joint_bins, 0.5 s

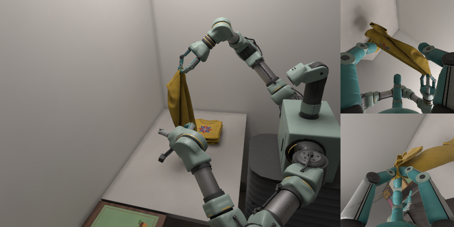R joints 135 29 -83 87 -111 96 37, 540 -73 528, 70 32 -64, -71 14 -69, 1, tips 0 -5 147, 8 7 148, -8 6 143. L joints 86 65 -51 111 -86 70 31, 498 198 360, 45 -78 -43, 86 25 45, 88, tips 0 52 146, 45 -26 147, -45 -26 147. Torso joints 253. Base. Camera 243 904 871, 31 -82 -48, -95 -31 -10

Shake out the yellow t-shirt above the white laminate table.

131 126 127 123 130 130 125 69 128 128 128 128 128 128 128 128 128 128 129 128 128 129 128 128 159 128 128 128 128 128 128 128 128 128 128 128 128 128
